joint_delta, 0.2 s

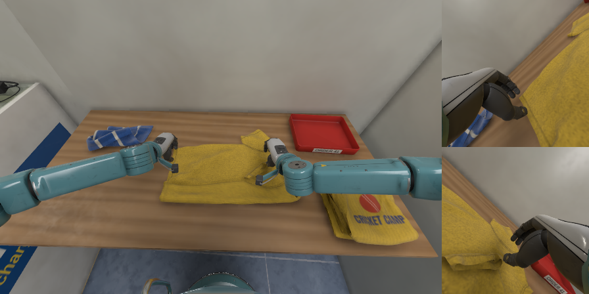R joints 73 43 -106 112 -4 -69 103, 525 -171 66, 37 0 -93, 93 0 37, 33, tips 15 23 124, 21 71 125, 4 71 125. L joints 58 45 -81 104 8 -56 76, 549 180 56, 25 -3 -97, -96 9 -26, 33, tips 15 -23 125, 21 -71 125, 4 -71 125. Torso joints 328. Base. Head 0 50. Camera 138 0 580, 64 0 -77, 0 -100 0

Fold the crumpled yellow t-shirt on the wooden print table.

R521492505480551521478501t500499500i500500500m500500500 L523485498472562498470500t500500500i501501500m500501500
